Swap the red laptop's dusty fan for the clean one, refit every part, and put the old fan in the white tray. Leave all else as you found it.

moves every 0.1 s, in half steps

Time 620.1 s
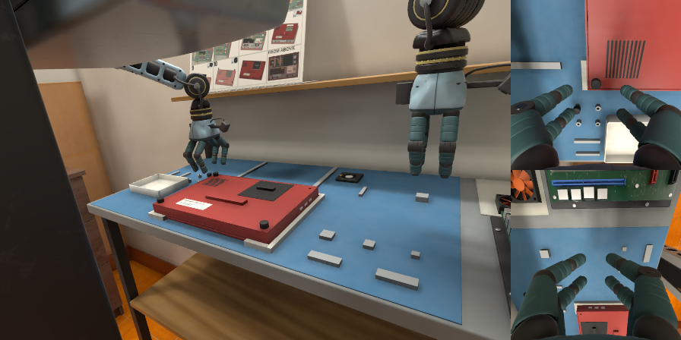C518 R565537349500600500443500418026t519479631i519521631m481521631r481479631e593449286 L462552438500600500443500418075t519547630i519455629m481456629r481545629e399460417

Li500479502m500478502r500521502
Lt500507499m500490499
Lr500504500
Lt500501500
L498500499502500501500t500488500i500512500m500512500r500487500
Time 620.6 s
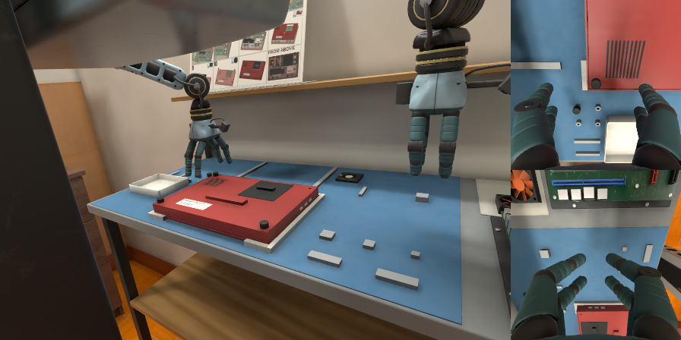C518 R565537349500600500443500418026t519479631i519521631m481521631r481479631e593449286 L462552438500600500443500418112t519565631i519435631m481435631r481566631e399460417

L498500499503500503500i500512500r500488500
L500502497503500505500t500489500i500511500m500511500r500489500
L501502498505500507500t500489499i500510499m500511499r500490499
L501502498505500507500t500488500i500510500m500511500r500489500
L500502497505500507500t500488500i500511500m500511500r500489500
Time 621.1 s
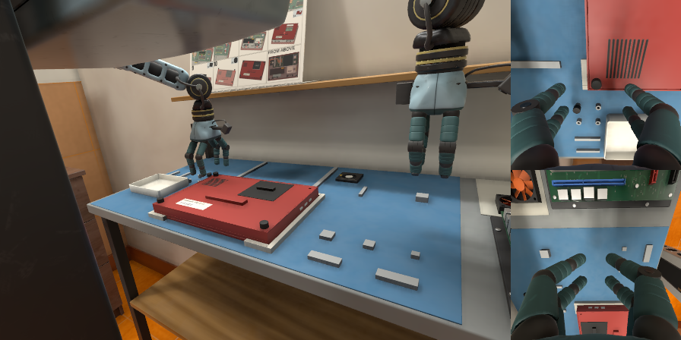C518 R565537349500600500443500418026t519479631i519521631m481521631r481479631e593449286 L462553438496600503443500418075t519544631i519453631m481453631r481547631e400460417

L500502497505500507500t500488500i500511500m500512500r500488500
L500502497505500507500t500488500i500511500m500512500r500489500
L500502497505500507500t500488500i500511500m500511500r500489500
L500502497t500488500i500512500m500512500r500488500
L500504497502500504500t500489500i500512500m500512500r500488500
